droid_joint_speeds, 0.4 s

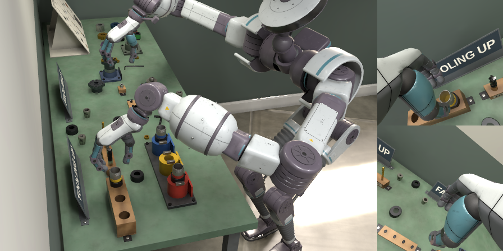R joints 134 79 -74 125 -106 88 -125, 642 -387 1038, 1 0 -100, 98 -18 1, 62, tips 22 17 153, 30 99 155, 6 100 154. L joints 121 35 -71 92 60 -81 45, 885 85 960, -1 0 -100, -99 16 1, 50, tips 21 -23 153, 33 -93 155, 9 -93 155. Torso joints 277. Camera 1293 1104 1851, -45 -69 -57, -85 53 4

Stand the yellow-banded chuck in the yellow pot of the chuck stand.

[0.00, 0.00, 0.00, 0.00, 0.00, 0.00, 0.00, 0.47, 0.000, 0.000, 0.000, 0.000, 0.000, 0.000, 0.000, 0.000, 0.000, 0.00, -0.01, 0.00, -0.02, 0.00, 0.00, 0.00, 0.58, 0.000, 0.000, 0.000, 0.000, 0.000, 0.000, 0.000, 0.000, 0.000, 0.000]
